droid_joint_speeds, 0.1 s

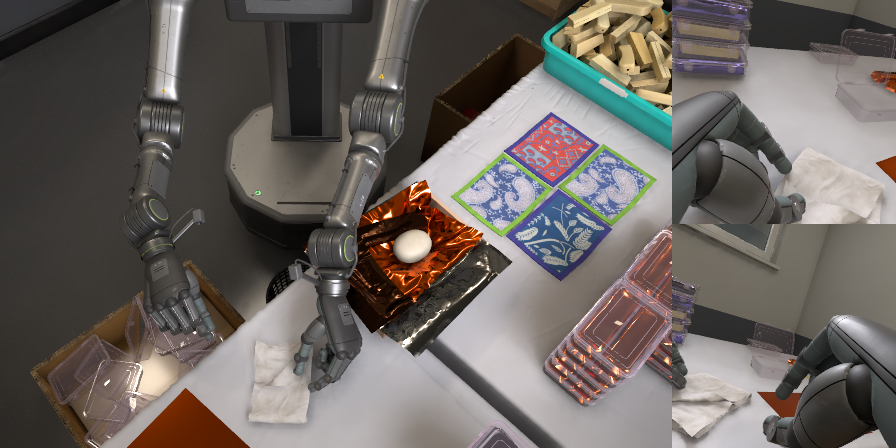R joints 42 13 68 49 -34 -14, 912 -154 828, 53 48 -70, 76 10 64, 8, tips 18 37 148, 19 74 149, 7 52 88, -12 48 78, -25 46 71. L joints 63 -2 32 -17 -36 86, 985 34 779, 50 -51 -70, -75 -66 -6, 12, tips 18 -35 148, 18 -77 150, 8 -52 88, -12 -48 79, -25 -46 71. Torso joints 596. Camera 1337 61 1842, -55 2 -84, 1 100 2

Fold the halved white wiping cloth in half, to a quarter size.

[0.00, 0.00, 0.00, 0.00, 0.00, 0.00, 0.92, 0.000, 0.000, 0.000, 0.000, 0.000, 0.000, 0.000, 0.000, 0.000, 0.000, 0.000, 0.000, 0.000, 0.000, 0.000, -0.03, -0.01, 0.06, 0.00, -0.03, -0.02, 0.90, 0.000, 0.000, 0.000, 0.000, 0.000, 0.000, 0.000, 0.000, 0.000, 0.000, 0.000, 0.000, 0.000, 0.000, 0.000, 0.000]
